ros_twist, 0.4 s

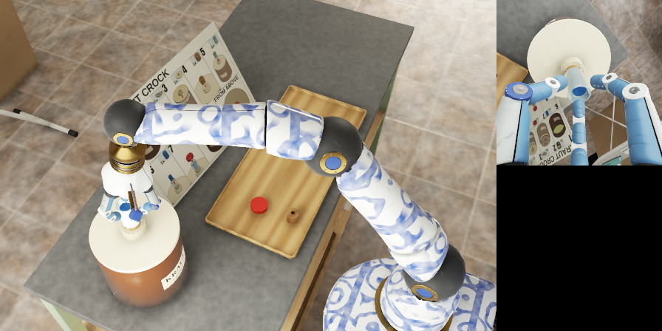R 631 142 1168, 17 7 -98, 96 20 18, 34, tips 0 -25 146, 22 12 147, -22 12 147. Base. Camera 154 560 2068, 27 -54 -80, -90 -43 -2

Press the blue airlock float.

twist: {linear: {x: 0.035, y: -0.029, z: -0.002}, angular: {x: 0.00, y: 0.00, z: 0.00}}
gripper: {position: 0.034}
thumb: {thumb_x: 0.000, thumb_y: 0.000, thumb_z: 0.000}
index: {index_x: 0.000, index_y: 0.000, index_z: 0.000}
middle: {middle_x: 0.003, middle_y: 0.000, middle_z: 0.000}
cmd_vel: {linear: {x: 0.000, y: 0.000}, angular: {z: 0.000}}
